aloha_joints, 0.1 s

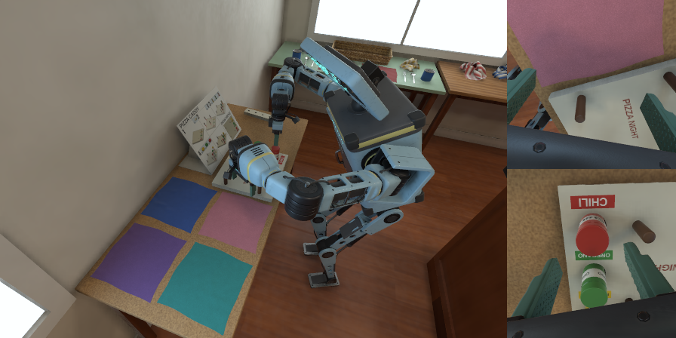R joints 126 53 -99 132 -85 86 -92, 371 -206 953, -1 0 -100, 16 99 0, 66. L joints 123 25 -98 87 100 -84 -81, 539 103 954, -4 -6 -100, 62 -78 2, 110. Torso joints 415. Base. Camera 546 836 1749, -5 -72 -69, -100 4 3
[2.143, 0.444, -1.706, 1.519, 1.750, -1.463, -1.413, 1.00, 2.202, 0.924, -1.725, 2.305, -1.483, 1.495, -1.611, 0.60, 0.415, 0.000, 0.000, 0.000]

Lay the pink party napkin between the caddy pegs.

[2.172, 0.429, -1.734, 1.517, 1.732, -1.469, -1.437, 1.00, 2.200, 0.924, -1.727, 2.304, -1.484, 1.494, -1.611, 0.60, 0.416, 0.000, 0.000, 0.000]
